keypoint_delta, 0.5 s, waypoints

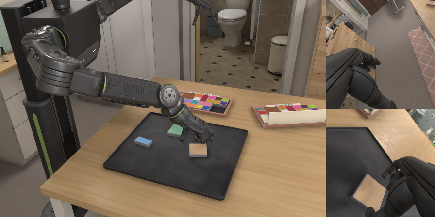R 78 608 815, 0 100 0, 100 0 -7, 40, tips 13 3 97, 13 76 98, 5 37 62, -8 34 55, -17 33 50. L 170 405 1447, 0 100 0, -100 0 3, 81, tips 13 10 103, 18 -89 104, 3 -90 105, -11 -90 102, -24 -88 86. Base. Camera 1496, -2 50 86, 100 5 0

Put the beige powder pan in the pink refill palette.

R503528499505500500496500500t500500500i500500500m500500500r500500499l500500500 L500500500 B500500500
